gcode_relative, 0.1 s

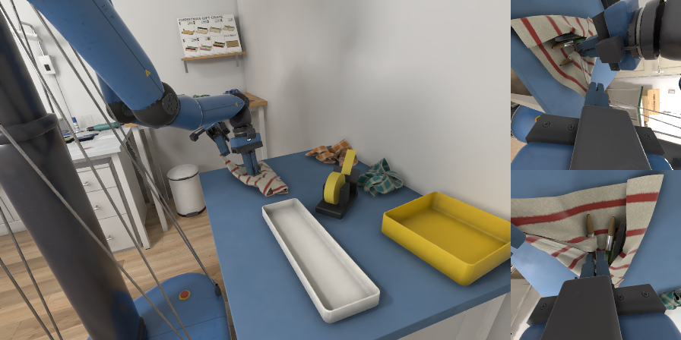R 422 89 27, 6 -22 -97, 96 28 0, 8. L 348 171 83, 11 -88 -47, -45 -47 76, 2. Base. Camera 275 -688 397, 18 89 -42, 97 -24 -10

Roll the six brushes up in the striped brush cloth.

T1 G91 G1 X0.4 Y-1.9 Z0.5 A0.0 B0.0 C0.0 S8.9
T2 G91 G1 X0.0 Y0.0 Z0.0 A0.0 B0.0 C0.0 S0.3
